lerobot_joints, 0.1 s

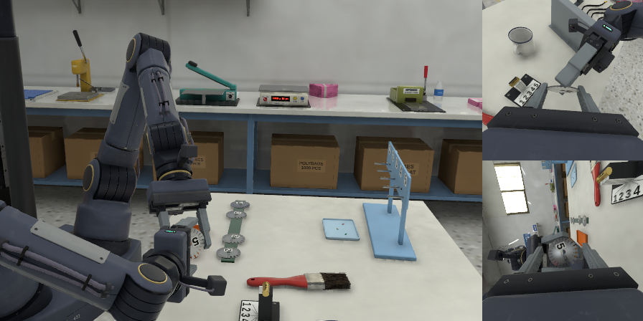R joints 35 42 39 92 37 76 154, 457 -82 169, -20 97 -13, 3 -13 -99, 78. L joints -32 19 6 113 -29 16 17, 448 -72 168, 50 -52 -69, -67 -74 7, 59. Torso joints 397. Base. Camera 864 -800 566, -38 88 -28, 92 40 2
{"right_j1.pos": 35.4, "right_j2.pos": 42.2, "right_j3.pos": 38.8, "right_j4.pos": 91.6, "right_j5.pos": 36.6, "right_j6.pos": 75.8, "right_j7.pos": 153.9, "right_grip.pos": 71, "left_j1.pos": -31.7, "left_j2.pos": 19.5, "left_j3.pos": 6.4, "left_j4.pos": 112.7, "left_j5.pos": -29.5, "left_j6.pos": 16.1, "left_j7.pos": 16.8, "left_grip.pos": 53, "t1.pos": 397.5, "forward.pos": 0.0, "left.pos": 0.0, "turn_left.pos": 0.0}

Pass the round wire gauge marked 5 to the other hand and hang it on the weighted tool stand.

{"right_j1.pos": 35.4, "right_j2.pos": 42.5, "right_j3.pos": 38.6, "right_j4.pos": 90.6, "right_j5.pos": 36.4, "right_j6.pos": 76.5, "right_j7.pos": 154.3, "right_grip.pos": 71, "left_j1.pos": -30.9, "left_j2.pos": 18.2, "left_j3.pos": 6.9, "left_j4.pos": 113.9, "left_j5.pos": -29.1, "left_j6.pos": 16.0, "left_j7.pos": 16.1, "left_grip.pos": 42, "t1.pos": 397.5, "forward.pos": 0.1, "left.pos": -0.1, "turn_left.pos": 0.0}
